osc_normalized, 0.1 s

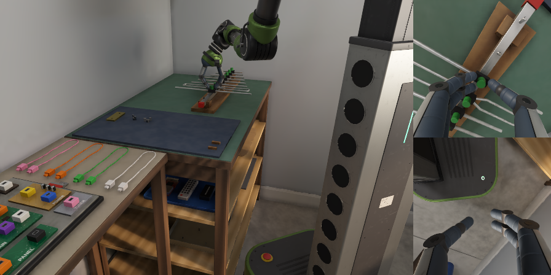R 103 -221 554, 12 0 -99, 99 0 12, 30, tips 0 -24 146, 12 23 147, -12 23 147. L 596 204 881, 1 -1 -100, 20 98 0, 20, tips 0 19 145, 12 -18 146, -12 -18 147. Base. Camera -659 724 1260, 84 -33 -42, -37 -93 0

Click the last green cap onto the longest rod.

[0.000, 0.000, 0.000, 0.000, 0.000, 0.000, 0.52, 0.000, 0.000, 0.000, 0.000, 0.000, 0.000, 0.000, 0.000, 0.000, -0.002, -0.008, 0.027, 0.002, 0.015, 0.000, 0.84, 0.000, -0.006, 0.000, 0.000, 0.006, 0.000, 0.000, 0.006, 0.000, 0.000, 0.000, 0.000]
